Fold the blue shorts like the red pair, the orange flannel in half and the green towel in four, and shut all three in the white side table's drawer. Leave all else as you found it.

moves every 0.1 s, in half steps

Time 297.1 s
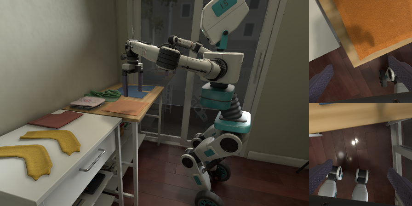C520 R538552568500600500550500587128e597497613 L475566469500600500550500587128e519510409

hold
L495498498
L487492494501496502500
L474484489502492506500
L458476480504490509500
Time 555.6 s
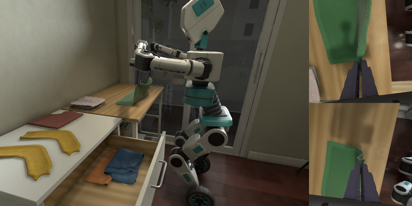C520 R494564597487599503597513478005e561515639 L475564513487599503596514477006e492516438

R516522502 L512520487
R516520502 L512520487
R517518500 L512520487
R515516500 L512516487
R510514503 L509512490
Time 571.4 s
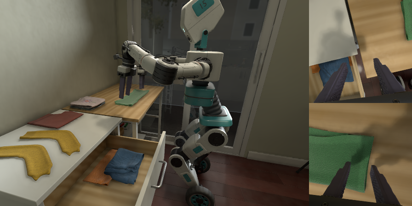C520 R475594604497599486527515595046e549528632 L463568458485599504530501596061e516522397

R502532499501490502500 L503498486503484501500
R502520499501492502500 L503498490503490501500
R502512499 L502498495500494500500
R500506500500498500500 L501498497500496500500
hold
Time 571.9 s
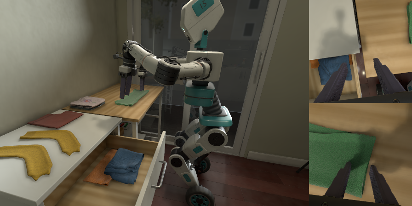C520 R475599604497599486522515596043e550531633 L464567456483599504522500598061e518522395

hold
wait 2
R500502500
R500504500500502500500
hold
R500502500
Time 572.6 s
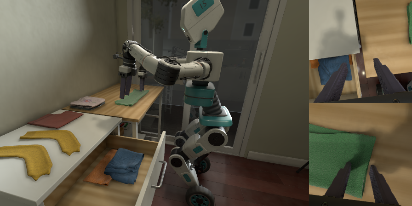C520 R475599604497599486523515596043e550531632 L464567456483599504522500598061e518522395

R500504500
hold
R500504500
R499504498500500500495
hold
hold
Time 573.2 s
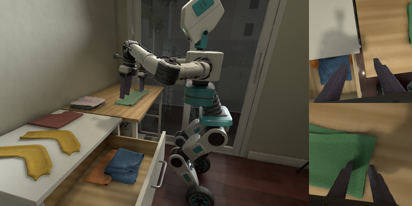C520 R475600604497599486523515596038e550531632 L464567456483599504522500597061e518522395

R500504500
R500504500498500501494
hold
R500502500498500501495
R499504498498500501500
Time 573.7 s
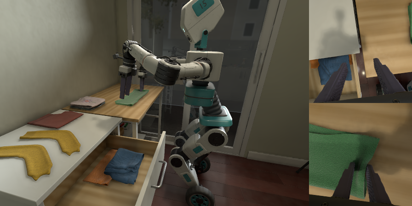C520 R475600604496599485523516596028e550532633 L464567456483599504522500598061e518522395

R501504497497500499494
R501504497496500500500
R501504497496500501494
R500504496
R501506497497500499494
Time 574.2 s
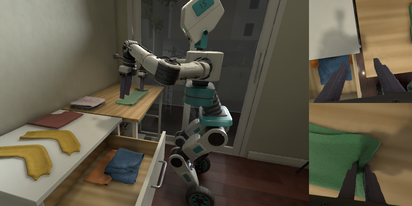C520 R474600603495598482523519595016e551532633 L464567456483599504522500598061e518522395

R501506497
R501506497497500499495
R501506497496500501500
R499506498496500501494
R500506496497500499494
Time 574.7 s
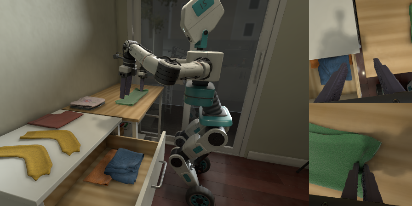C520 R474600602494597478523522595010e551533634 L464567456483599504522500597061e518522395

R500506496497500499495
R501506497497500499495
R501506497498500501495
R501506497498500501500
hold
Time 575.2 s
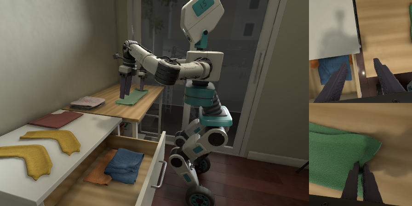C520 R474600602494597476523525594010e552533634 L464567456483599504522500598061e518522395

hold
R500508500
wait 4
R501502497
R500494496502500499500
R498482490504500499500
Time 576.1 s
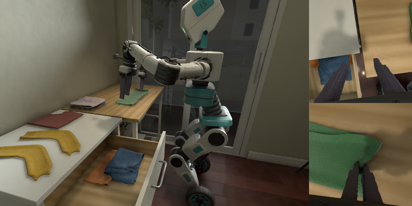C520 R474598601494597477523524594009e552533634 L464567456483599504522500598061e518522395

R496470484
R495460481504498500500
R496456478504498500500
R494454474504500500500
R493456472504500500500
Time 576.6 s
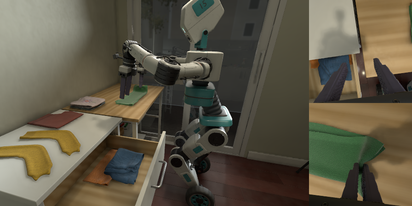C520 R473587595494598481522520595009e548528631 L464567456483599504522500598061e518522395

R492456469505500502500
R493456466
R492458464503500501500
R492462464504500500500
R492466462504500500500
